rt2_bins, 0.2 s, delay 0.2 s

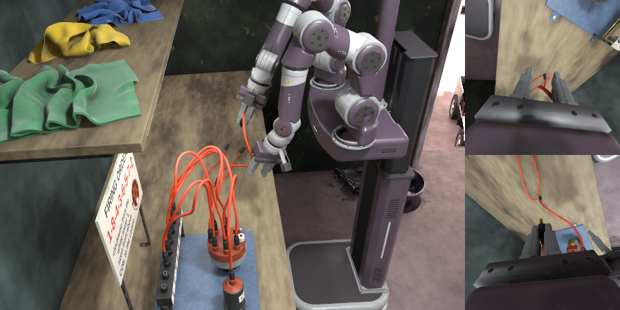R 392 16 1106, 40 10 -91, -85 40 -33, 14. L 356 175 1006, 40 -18 -90, 90 26 35, 40. Base. Camera 409 1219 1831, 2 -81 -58, -100 2 -6

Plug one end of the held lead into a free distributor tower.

0 129 139 136 130 146 126 255 127 139 119 110 134 148 146 128 128 128
